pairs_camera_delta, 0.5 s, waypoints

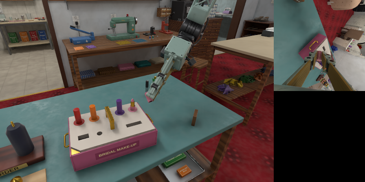R 63 10 644, -52 83 -20, -14 -31 -94, 20. Camera 478, 0 -86 -50

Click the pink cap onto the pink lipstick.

position x=-27 y=-16 z=-10 rotation rx=+11.7 ry=-28.2 rz=+4.0 grip=-9
